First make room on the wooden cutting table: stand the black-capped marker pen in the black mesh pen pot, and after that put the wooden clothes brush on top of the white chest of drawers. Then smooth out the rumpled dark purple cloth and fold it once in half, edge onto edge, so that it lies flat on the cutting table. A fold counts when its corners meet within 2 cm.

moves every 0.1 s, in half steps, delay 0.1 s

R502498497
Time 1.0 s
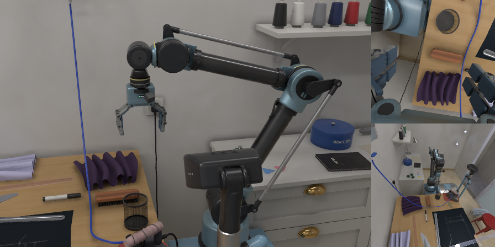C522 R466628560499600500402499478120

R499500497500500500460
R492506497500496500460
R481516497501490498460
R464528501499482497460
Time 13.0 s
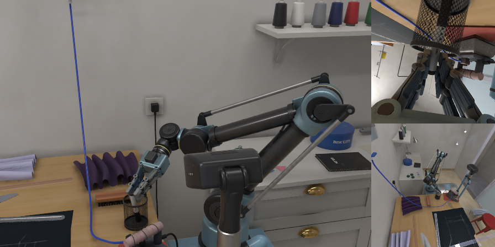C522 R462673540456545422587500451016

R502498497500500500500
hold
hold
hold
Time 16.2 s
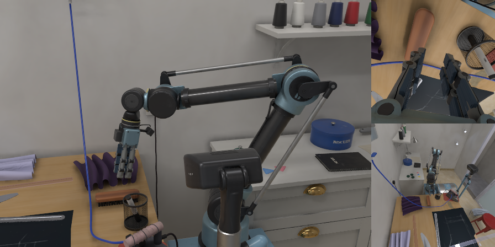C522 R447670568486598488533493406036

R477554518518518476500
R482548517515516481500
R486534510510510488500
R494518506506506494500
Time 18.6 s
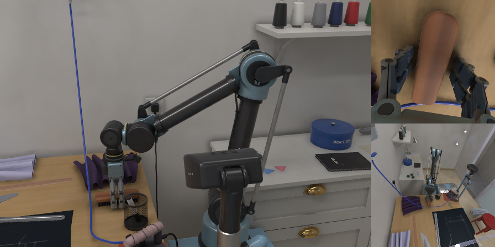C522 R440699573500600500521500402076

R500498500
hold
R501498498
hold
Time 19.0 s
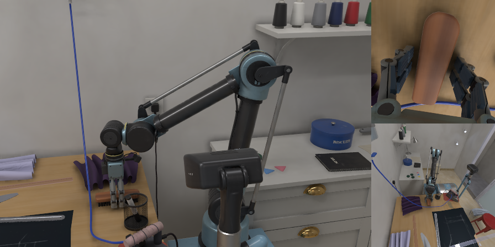C522 R440699573500600500521500402076

R499498497500500500460
R499498497500500500460
R501498498500500500460
R501498498500500500460
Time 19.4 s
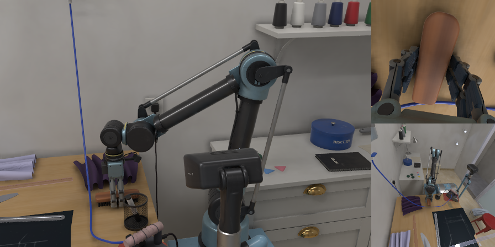C522 R440699573500600500521500402049

R499500497500500500490
R499500497500500500490
R500494496500500500490
R502476497
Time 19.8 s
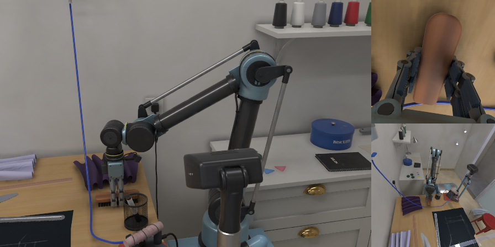C522 R440699573500600500520500402046

R504452500
R510426506502502501500
R523412512502506501500
R545416526500512500500
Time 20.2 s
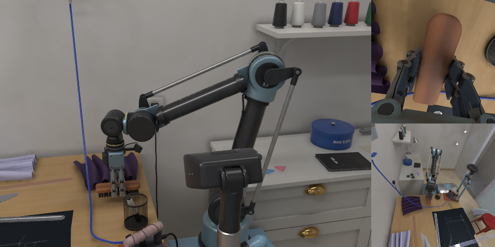C522 R442687574500600500519500402046

R562432540500516500500
R577454551501520498500
R586472555501522498500
R591484558503524499500
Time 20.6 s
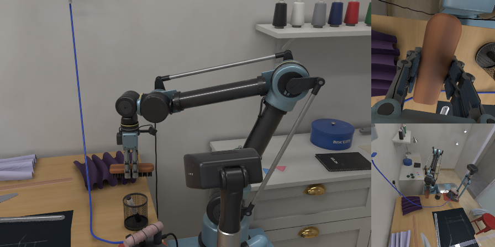C522 R458674585500600499505499400046

R591490558503524499500
R590492560503522499500
R590492560501522498500
R590492557501524498500
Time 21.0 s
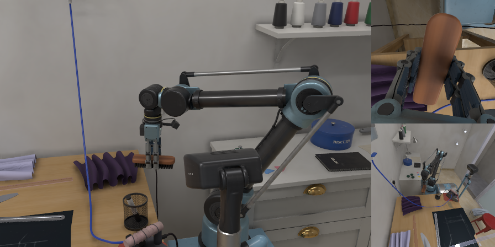C522 R475672597499600499491499400046

R586492555504524498500
R584492551504522498500
R583494548502520497500
R582494547502520497500
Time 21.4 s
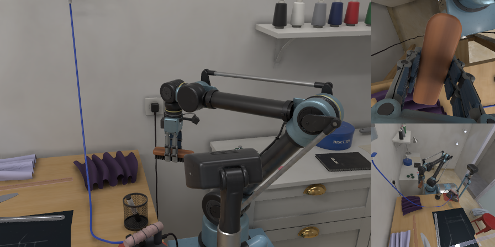C522 R494670609499600499474499403046

R581494544504520498500
R580494541503520499500
R581496537501520498500
R579496536502520497500
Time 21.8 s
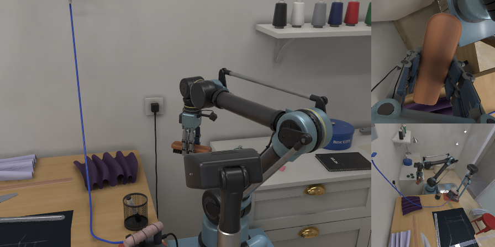C522 R511670618498600499461499408046

R582496535502520497500
R583496536502520497500
R587498534500520496500
R588498532499522497500
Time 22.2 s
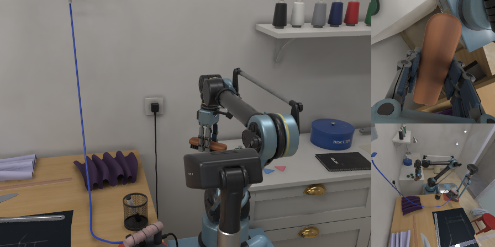C522 R528669626499600500448499415046

R592500530501522498500
R595500529502522497500
R598500529500522496500
R602500527499522497500
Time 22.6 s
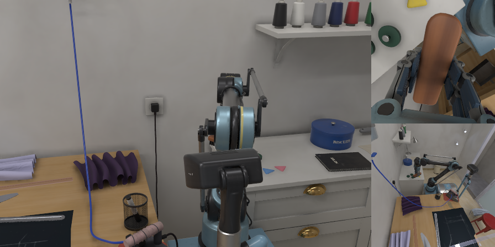C522 R550670633499600500433499425046

R607502525499524497500
R609502522499524497500
R611504519499524497500
R612504517499524497500
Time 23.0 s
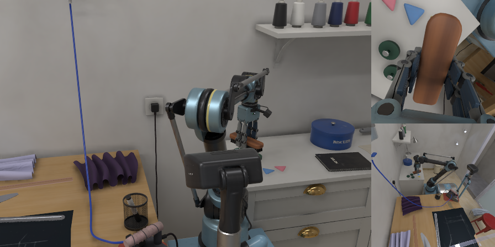C522 R570670637498600500423499436046

R612504517499524497500
R611504516499522497500
R611504516499522497500
R611504519499524497500
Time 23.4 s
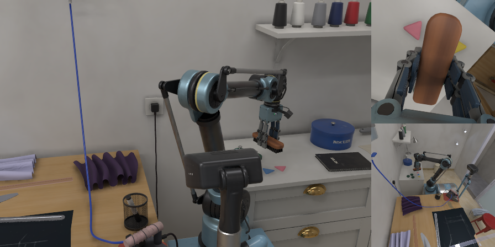C522 R596672641499600500412499452046

R612506517499524497500
R611510516499524497500
R608516516501524498500
R601534517501520498500
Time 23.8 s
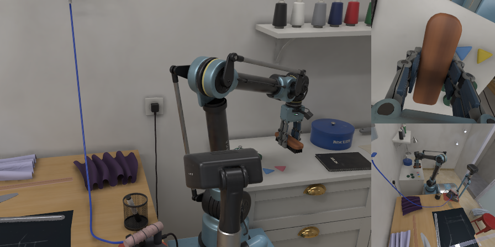C522 R619674645499600500405499468046

R587556512499518497500
R561576508499512497500
R536584504499508497500
R516568501
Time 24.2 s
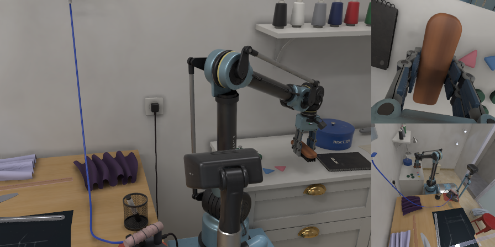C522 R632687647500600500403500477046

R506546499
R502522497
hold
hold
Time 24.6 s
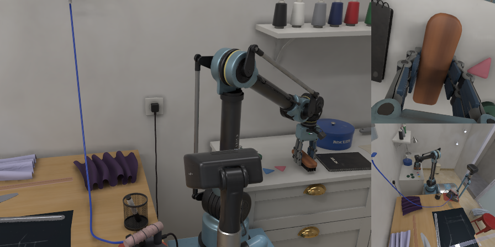C522 R633696647500600500402500478046

hold
hold
R501502498
R501506498
R501508498
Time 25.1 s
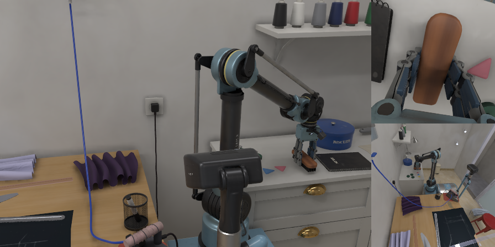C522 R633696647500600500402500478046

R499508497
R501508498
R501508498
R501508498
